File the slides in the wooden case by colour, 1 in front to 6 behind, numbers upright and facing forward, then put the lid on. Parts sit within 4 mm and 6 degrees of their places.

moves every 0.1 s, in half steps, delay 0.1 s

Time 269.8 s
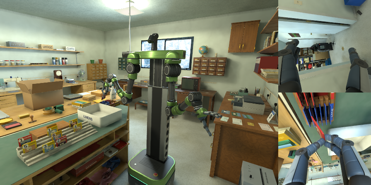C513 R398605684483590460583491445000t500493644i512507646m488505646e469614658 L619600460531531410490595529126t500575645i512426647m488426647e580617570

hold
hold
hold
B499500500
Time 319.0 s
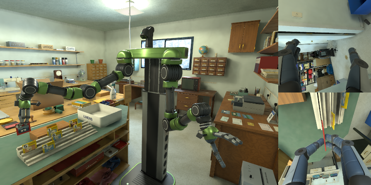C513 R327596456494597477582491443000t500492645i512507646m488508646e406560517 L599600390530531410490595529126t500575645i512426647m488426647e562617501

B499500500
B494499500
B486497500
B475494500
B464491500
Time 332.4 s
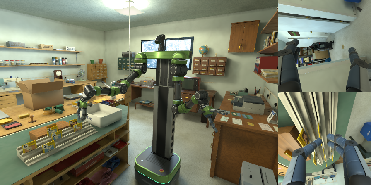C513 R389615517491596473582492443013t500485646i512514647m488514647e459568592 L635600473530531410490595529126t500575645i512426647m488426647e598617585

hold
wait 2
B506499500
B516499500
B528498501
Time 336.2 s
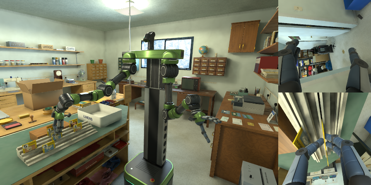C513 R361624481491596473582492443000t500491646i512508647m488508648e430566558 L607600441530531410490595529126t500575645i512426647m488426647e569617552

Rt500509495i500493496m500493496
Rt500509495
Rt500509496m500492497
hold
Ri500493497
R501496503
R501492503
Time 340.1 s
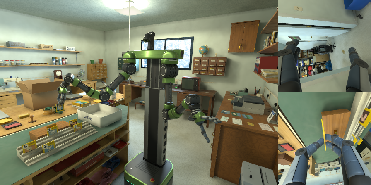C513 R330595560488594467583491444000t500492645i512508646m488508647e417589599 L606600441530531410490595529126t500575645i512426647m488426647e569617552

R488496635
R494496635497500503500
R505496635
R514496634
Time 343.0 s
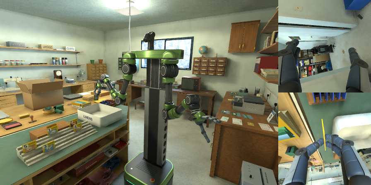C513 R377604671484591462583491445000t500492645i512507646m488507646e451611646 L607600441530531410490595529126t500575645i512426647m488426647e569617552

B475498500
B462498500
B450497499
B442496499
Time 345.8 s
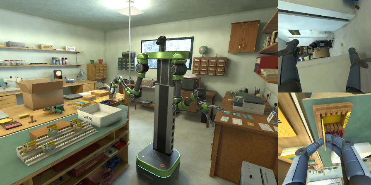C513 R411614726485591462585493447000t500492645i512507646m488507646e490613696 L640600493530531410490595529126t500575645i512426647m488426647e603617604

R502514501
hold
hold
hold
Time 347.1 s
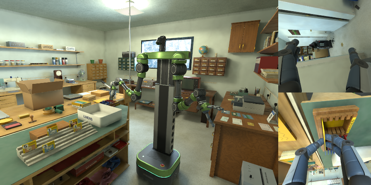C513 R411621726483591463584495447000t500492645i512507646m488507646e494615693 L640600493530531410490595529126t500575645i512426647m488426647e603617604

R496522492509500492500
R495530490511500491500
R495536490513500492500
R496532492511500491500
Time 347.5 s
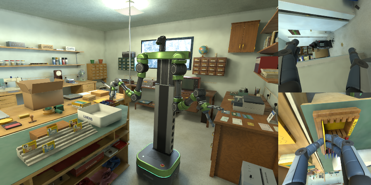C513 R410625725487594469584494446000t500492645i512507646m488507646e495615691 L640600493530531410490595529126t500575645i512426647m488426647e603617604

R496524494509500492500
R499512497
R498506499
R502502501
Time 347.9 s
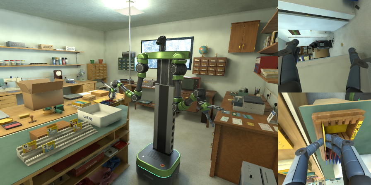C513 R410630724491596474584493446000t500492645i512507646m488507646e495615690 L640600493530531410490595529126t500575645i512426647m488426647e603617604

hold
hold
hold
hold
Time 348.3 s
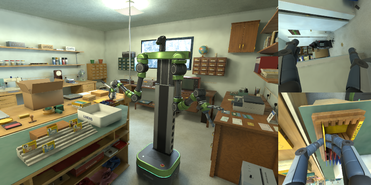C513 R410630724491596474584493446000t500492645i512508646m488507646e495615690 L640600493530531410490595529126t500575645i512426647m488426647e603617604

hold
R500500500
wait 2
Rt500504498i500497499m500496498
R502498501t500499500i500499500m500499500
R502496501t500498500i500502500m500502500
R502492501t500499500i500501500m500501500
R500480500t500499500i500502500m500502500
R499462496t500498500i500503500m500503500
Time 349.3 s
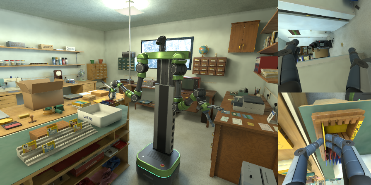C513 R410629724491596474584493446003t500490645i512509647m488509647e495615690 L640600493530531410490595529126t500575645i512426647m488426647e603617604

R498442474t500495500i500505500m500505500
R495432446
R490446410
R488468386m500502500
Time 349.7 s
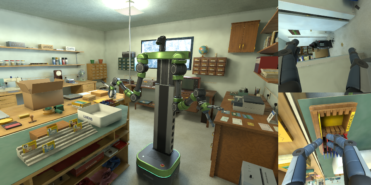C513 R409619716490596474584494446011t500485645i512514647m488513647e491614690 L640600493530531410490595529126t500575645i512426647m488426647e603617604

R487486371
R485490368
R485490368498502499500
R485492368
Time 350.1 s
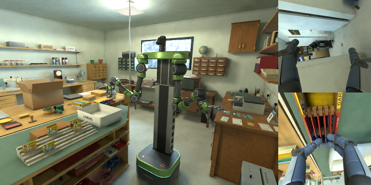C513 R406616693491596474584493446013t500485646i512514647m488514647e492615684 L640600493530531410490595529126t500575645i512426647m488426647e603617604

R485492368
R485492368
R485490368
R485490368
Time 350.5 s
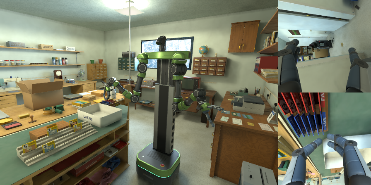C513 R404615670491596474583493445013t500485646i512514647m488514647e490615678 L640600493530531410490595529126t500575645i512426647m488426647e603617604

R485490368
R485492368
R485492370
R485492370498502499500
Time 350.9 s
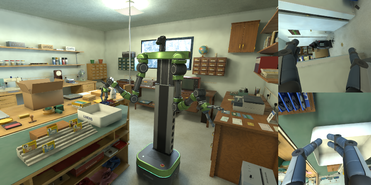C513 R401614646491596474583493445013t500485646i512514647m488514647e485613671 L640600493530531410490595529126t500575645i512426647m488426647e603617604

R485490370
R485490368
R485490368
R485490368
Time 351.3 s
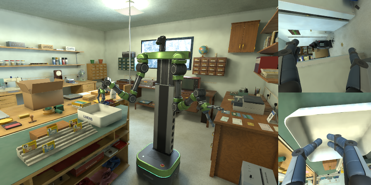C513 R398613623491596474583493444013t500485646i512514647m488514647e479609661 L640600493530531410490595529126t500575645i512426647m488426647e603617604

R485490368
R485490368
R485492370
R485492370498500499500
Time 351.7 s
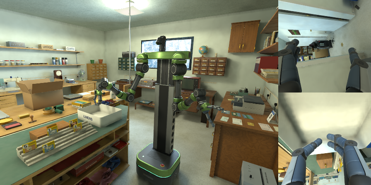C513 R396611600491596474583493444013t500485646i512514647m488514647e473603649 L640600493530531410490595529126t500575645i512426647m488426647e603617604

R485490370
R485490368
R485490368
R487490371
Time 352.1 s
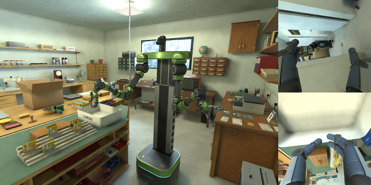C513 R393610577491596473583492444013t500485646i512514647m488514647e468594636 L640600493530531410490595529126t500575645i512426647m488426647e603617605

R485490370498502499500
R485490370
R484490372
R486490379
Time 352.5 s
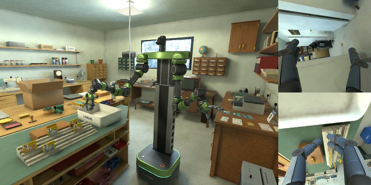C513 R390609553492596473582491443013t500485646i512514647m488514647e463579622 L640600493530531410490595529126t500575645i512426647m488426647e603617605

R490492404
R493494432
R497496465
hold
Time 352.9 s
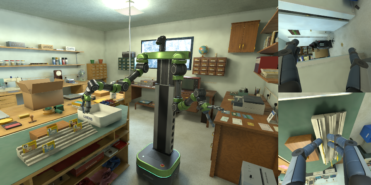C513 R389608539492596473582491443013t500485646i512514647m488514647e460564612 L640600493530531410490595529126t500575645i512426647m488426647e603617605

hold
R501498504
hold
hold
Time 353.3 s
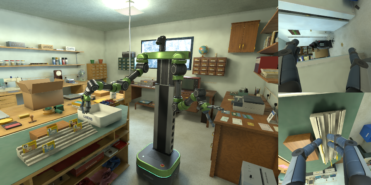C513 R389608539491596473582491443013t500485646i512514647m488514647e460564612 L640600493530531410490595529126t500575645i512426647m488426647e603617605

hold
hold
hold
R501498504
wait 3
B502500500
B506501500
R499498502 B513502500
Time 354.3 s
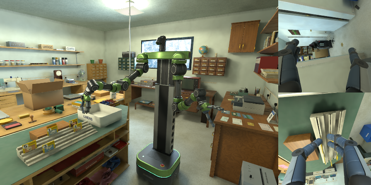C513 R389608539491596473582491443013t500485646i512514647m488514647e460564612 L640600493530531410490595529126t500575645i512426647m488426647e603617604

B521503500
B528503500
B534504500
B540505500
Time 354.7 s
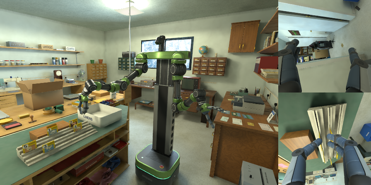C513 R384608531491596473582491443013t500485646i512514647m488514647e454563602 L636600485530531410490595529126t500575645i512426647m488426647e598617594

B545506500
B549506500
B553507500
B556507501
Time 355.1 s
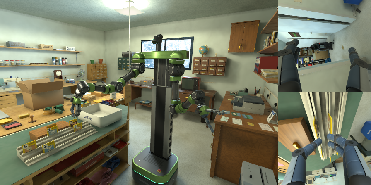C513 R373608511491596473582491444013t500485646i512514647m488514647e444564584 L624600465530531410490595529126t500575645i512426647m488426647e587617577

B558507501
B559507500
B559508500
B559508500
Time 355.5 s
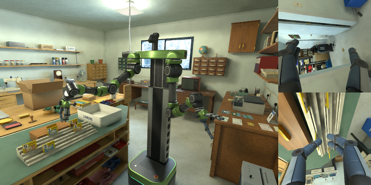C513 R362608492492596473582491444013t500485646i512514647m488514647e432564563 L614600446530531410490595529126t500575645i512426647m488426647e575617555

B557507500
B555507500
B551507500
B547506500
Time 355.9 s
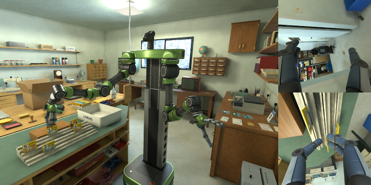C513 R351608471492596473582491444013t500485646i512514647m488514647e421564542 L602600425530531410490595529126t500575645i512426647m488426647e564617535

B542505500
B536504500
B530504500
B524503500
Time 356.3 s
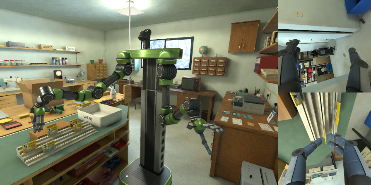C513 R342608456492596473582491444013t500485646i512514647m488514647e413564529 L594600410530531410490595529126t500575645i512426647m488426647e556617521

B518502500
B510501500
hold
hold
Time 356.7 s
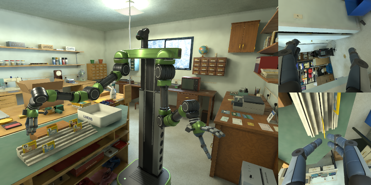C513 R339608450492596473582491444013t500485646i512514647m488514647e410565524 L590600405530531410490595529126t500575645i512426647m488426647e553617517

hold
hold
hold
R499516496
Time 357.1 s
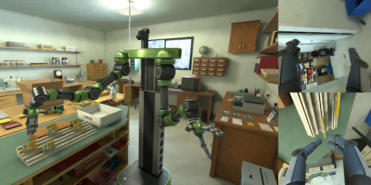C513 R339608451491596473582491444013t500485646i512514647m488514647e410564524 L591600406530531410490595529126t500575645i512426647m488426647e554617517

R498532493
R499548491
R499558491
R500560494
